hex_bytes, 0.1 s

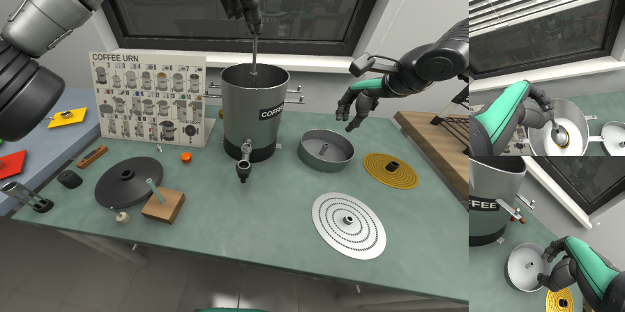R 294 261 373, 1 100 3, 7 -3 100, 32, tips 15 23 124, 24 70 125, 6 70 125, -10 40 66, -21 39 60. L 49 71 473, 39 91 13, 14 8 -99, 0, tips 16 -39 124, 23 -52 124, 6 -55 125, -10 -42 56, -22 -42 51. Base. Head 2 30. Camera 1169, -1 72 69, 100 1 0

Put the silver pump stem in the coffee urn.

800800800800800800ABA8008008008008008008008008008008008008008008007B880C8B3800800800FFF7F37FD7FD8037F3812800800800800800800800800800800800800800800
